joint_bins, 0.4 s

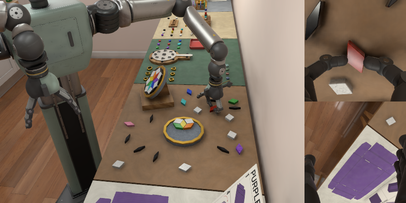R joints 135 29 -110 127 -69 33 97, 398 -103 328, 0 0 -100, 0 100 0, 126, tips 0 -75 145, 23 74 147, 0 74 147, -23 74 147. L joints 72 88 -101 90 -64 -2 -96, 338 604 6, -7 1 -100, 99 -14 -7, 21, tips 0 21 129, 23 -102 129, 0 -18 131, -23 -102 129. Torso joints 813. Base. Camera 1191 -153 851, -73 37 -57, 50 86 -8

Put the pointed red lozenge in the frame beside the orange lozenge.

128 128 128 128 128 128 128 255 128 128 128 128 128 128 128 128 128 128 128 128 130 129 130 130 125 127 124 10 128 129 127 128 132 131 128 130 127 128 132 132 128 128 128 128
